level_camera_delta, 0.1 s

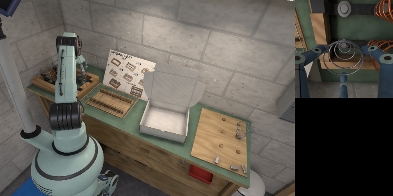R -465 807 1159, 2 100 0, -58 1 82, 89, tips 0 -55 146, 44 26 146, -44 25 146. Base. Camera 1715, 5 67 74, 100 -7 0

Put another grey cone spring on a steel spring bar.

R500497499500500501510t500495500i506504500m494503500 B500500500
